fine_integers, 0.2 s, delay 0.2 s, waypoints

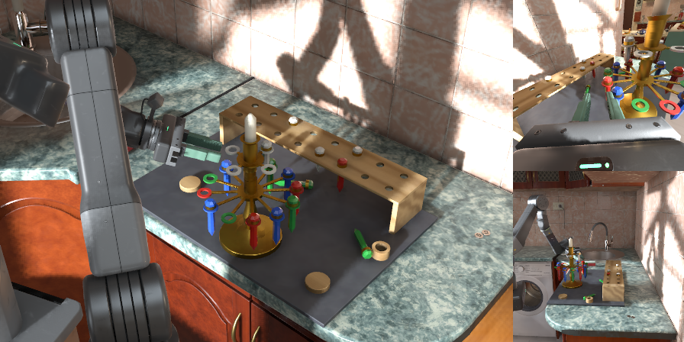R 540 83 147, 35 -89 -30, -93 -36 0, 29. Base. Camera -538 -454 996, 74 30 -60, 38 -92 0
53971,8257,14699,17326,-11888,12823,2914,0,0,0

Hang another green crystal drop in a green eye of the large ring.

60613,6068,9359,18519,-14099,10257,2914,-24,36,1
